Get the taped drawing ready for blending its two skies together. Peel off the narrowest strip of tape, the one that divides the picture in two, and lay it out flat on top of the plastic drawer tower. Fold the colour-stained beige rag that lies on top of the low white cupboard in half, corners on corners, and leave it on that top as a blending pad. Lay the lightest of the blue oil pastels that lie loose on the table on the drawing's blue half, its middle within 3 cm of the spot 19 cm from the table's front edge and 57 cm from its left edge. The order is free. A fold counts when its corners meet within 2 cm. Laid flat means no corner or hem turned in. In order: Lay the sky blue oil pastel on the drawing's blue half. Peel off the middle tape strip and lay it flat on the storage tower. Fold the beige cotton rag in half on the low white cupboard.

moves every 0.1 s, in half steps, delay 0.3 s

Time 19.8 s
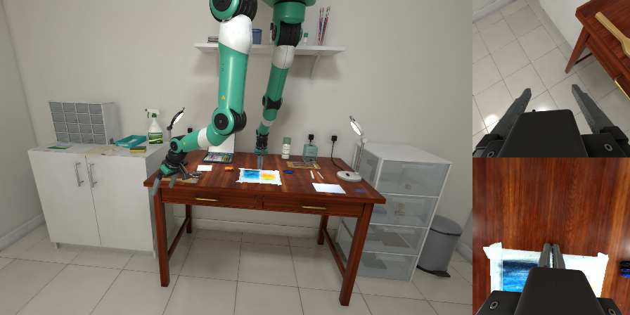C518 R542627590502598520600500491004e545518541 L425609468459588525553500585080e496525424

hold
hold
hold
hold
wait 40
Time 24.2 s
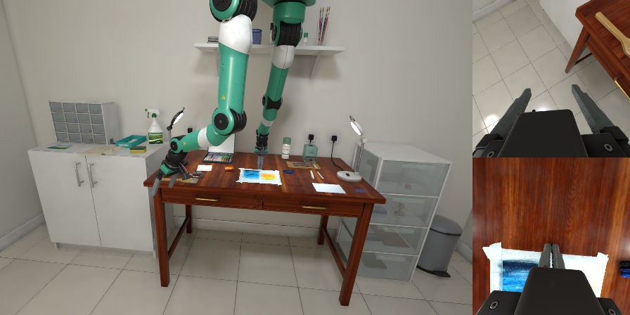C518 R542627590502598520600500491003e545518541 L425609468459588525553500585080e496525424

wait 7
R505498496
R506492493500500500500
R504488489
R503484488503500501500
R501482487504500500500
R499482487506500499500
R498482486
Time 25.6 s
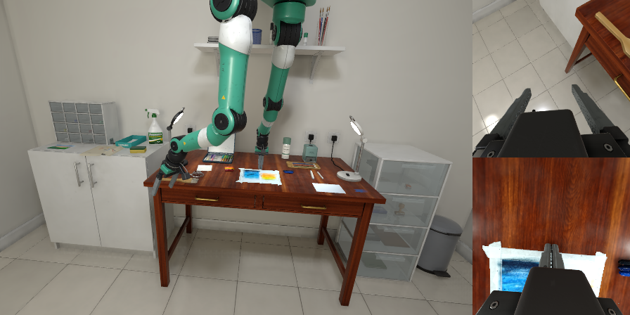C518 R542626589502598520600500491002e546521535 L426609468459588525553500585080e496525424

R498484486504500500500
R500488489
hold
R500498500502498499500
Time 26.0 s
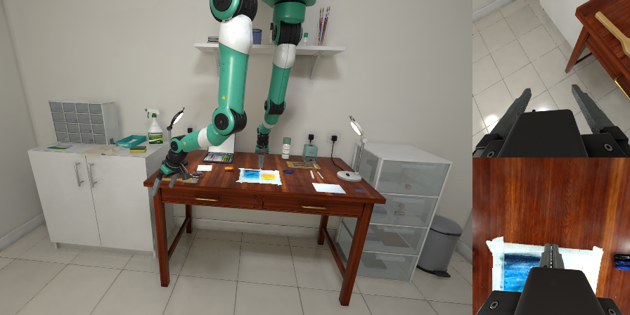C518 R542623587502597522600500491002e547523526 L426609468459588525553500585080e496525424

hold
hold
hold
R499500498498486496500
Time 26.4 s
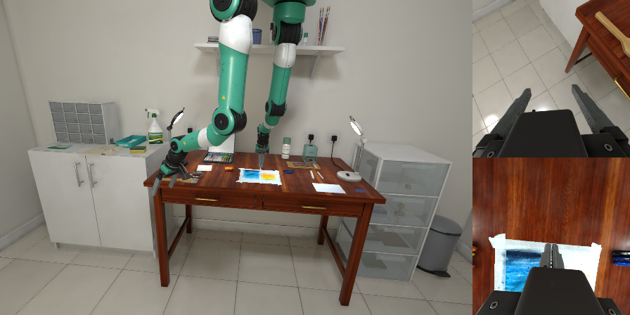C518 R542622586502597524600500492002e547524524 L426609468459588525553500585080e496525424

R497500499499470494500
R497500497498456490500
R495500498498452490500
R495502498498450490500
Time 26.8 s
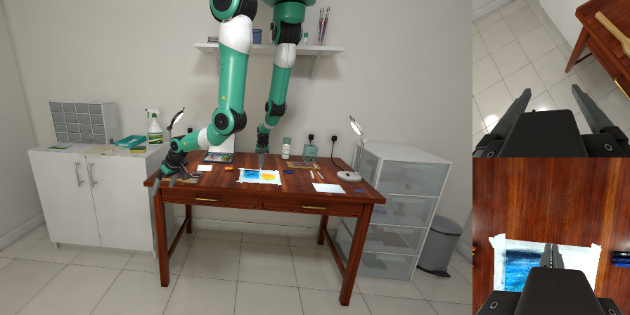C518 R542622586502597524600499495002e547524524 L426609468459588525553500585080e496525424

R495502498498450490500
R497502497498450490500
R497500497498452490500
R497500497498452490500
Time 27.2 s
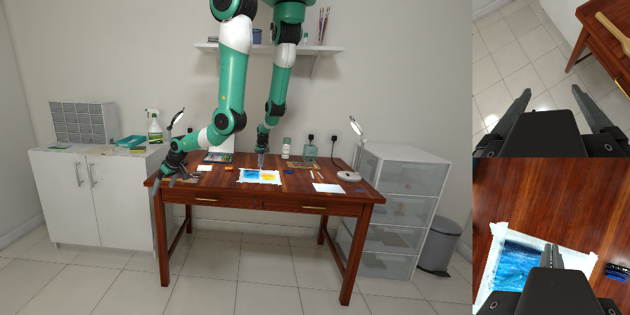C518 R541622586501597523596493525002e547524524 L426609468459588525553500585080e496525424

R497500497497452488500
R497502497497450488500
R497502497497450488500
R497500497498450490500
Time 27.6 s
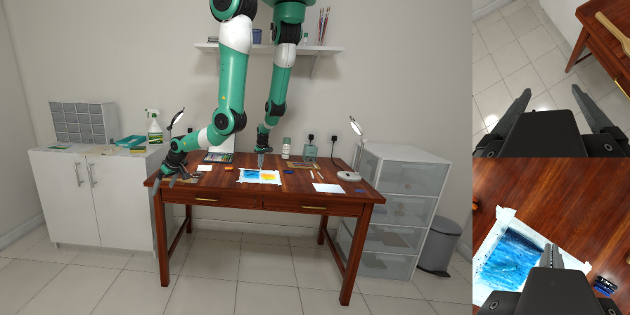C518 R541622585500597522587489548002e547524524 L426609468459588525553500585080e496525424

R497500497496450491500
R498500496496452491500
R499500498498452490500
R499500498498452490500
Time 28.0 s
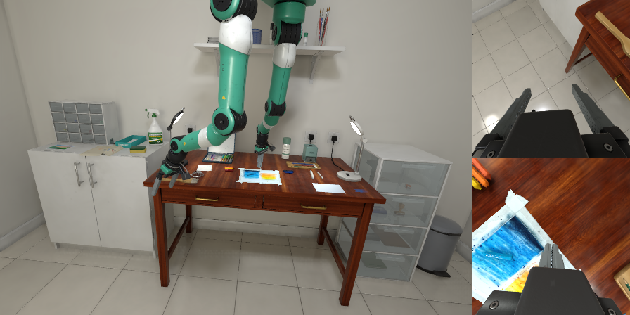C518 R540622585501598521570484570002e547524525 L426609468459588525553500585080e496525424

R498502496498450490500
R498502496497450488500
R498502496497450488500
R498500496498450490500
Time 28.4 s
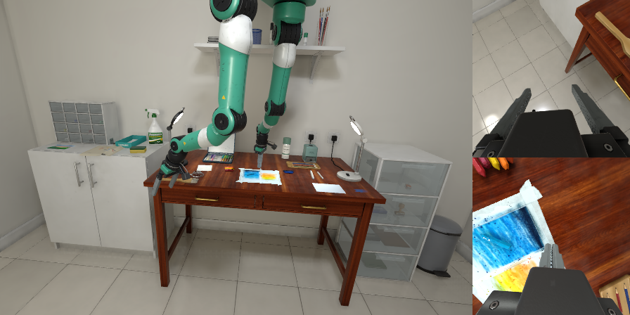C518 R540622584500598519544482588002e547524525 L426609468459588525553500585080e496525424

R498500496498454490500
R499500498499466494500
hold
hold
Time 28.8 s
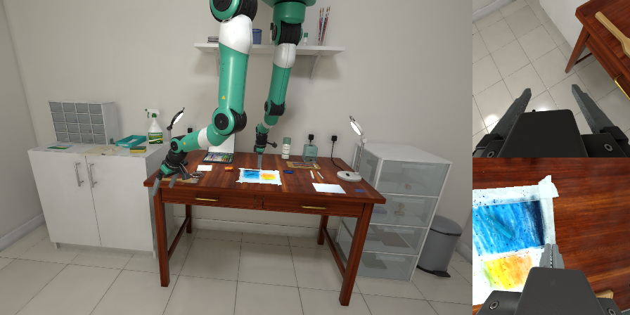C518 R540622584501598518520482596001e547523526 L426609468459588525553500585080e496525424

hold
hold
R504502498497500499500
R506502499496500500500
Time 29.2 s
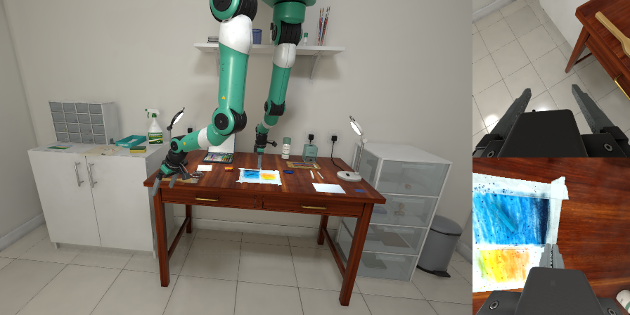C518 R540623584501598518508482598001e547523525 L426610468459588525553500585080e496525424

R508504499
R509504501496500500516
R508504499496500500500
R504504500496500500500
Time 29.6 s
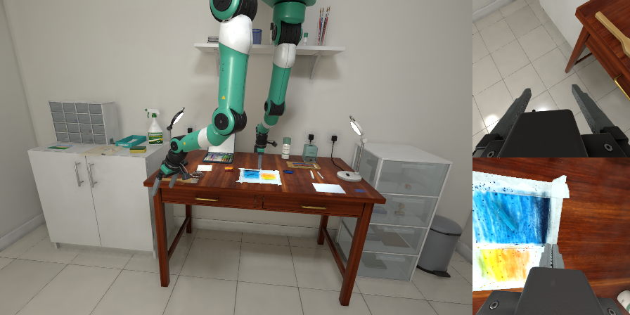C518 R540623583501599517508483598001e547523527 L426609468459588525553500585080e496525424

R503504501496500500500
R502506499496500500500
R503504501496500500500
R501504502496500500500
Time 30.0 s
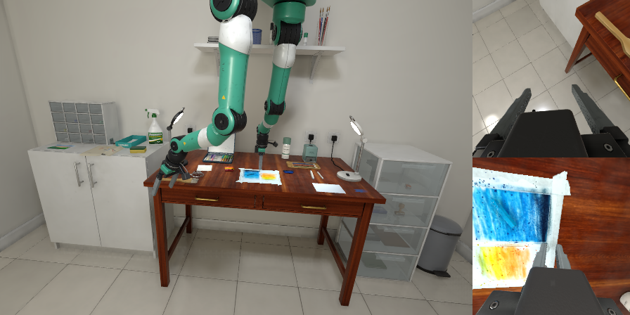C518 R541624583501599514508485599017e547523529 L426610468459588525553500585080e496525424

R501502502
hold
hold
hold
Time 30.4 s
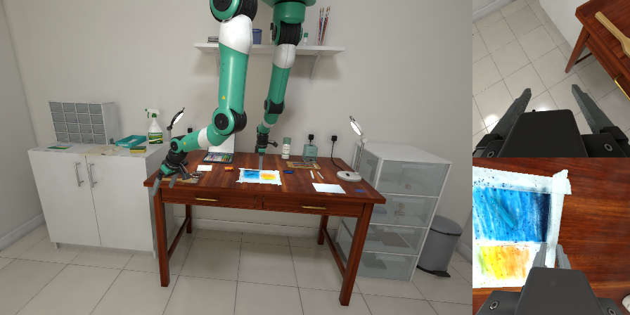C518 R542624583502599512508488599018e546522532 L426610468459588525553500585080e496525424

R500502496499502503508
R499502492499502503516
R499502487
R499500487500500500524
